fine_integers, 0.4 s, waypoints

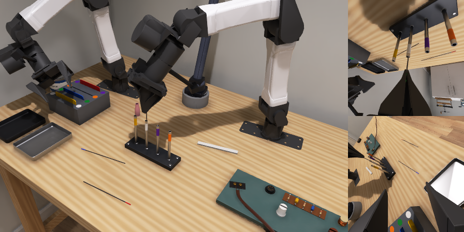R 379 -284 150, 21 79 -58, 74 -51 -43, 75. L 331 -14 153, 36 -45 -82, 78 63 -1, 1. Camera 895 337 596, -74 -35 -57, -45 89 4
37877,-28439,14992,-21209,-8453,-7026,7500,33100,-1407,15295,11052,23227,-3561,92

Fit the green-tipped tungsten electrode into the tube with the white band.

37858,-28425,14986,-21200,-8449,-7034,7500,33012,-1298,14871,11094,23271,-3534,1692
